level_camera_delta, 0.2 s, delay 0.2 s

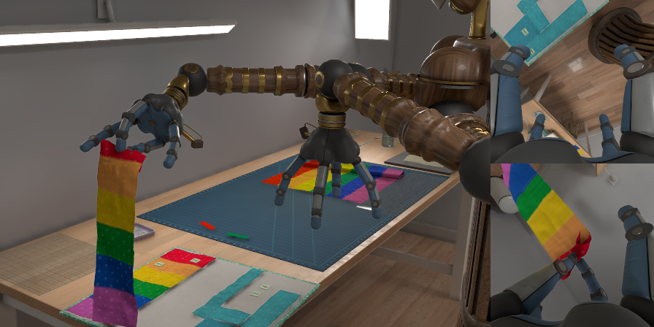R -251 338 1291, -44 48 -76, -24 -88 -42, 0, tips 0 4 177, 116 0 177, 0 23 177, -116 0 177. L 193 447 1298, 0 100 0, 33 0 95, 195, tips 0 110 179, 110 0 179, 0 -110 179, -110 0 179. Camera 787, 1 26 96, 100 -2 0

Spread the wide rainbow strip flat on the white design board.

R527553541503500498500t500506497i500500500m499491495r500500500 L500500500500500500500
